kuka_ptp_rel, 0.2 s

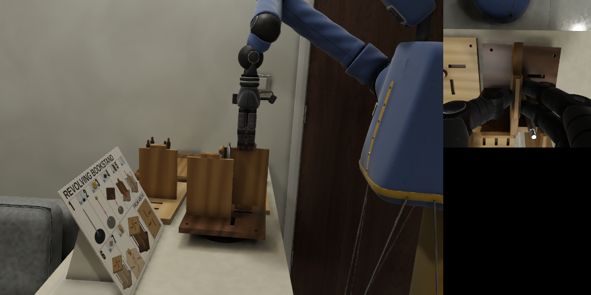R joints 125 8 -107 115 -62 26 106, 570 150 292, -1 5 -100, -5 100 5, 6, tips 0 -15 176, 15 13 178, -15 13 178. Torso joints 653. Base. Camera 460 1403 581, 14 -96 -24, -99 -16 4

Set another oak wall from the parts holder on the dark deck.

PTP_REL {A1 -0.36, A2 -0.22, A3 -0.16, A4 -0.21, A5 0.05, A6 -0.34, A7 -0.08}
GRIP(0.0)
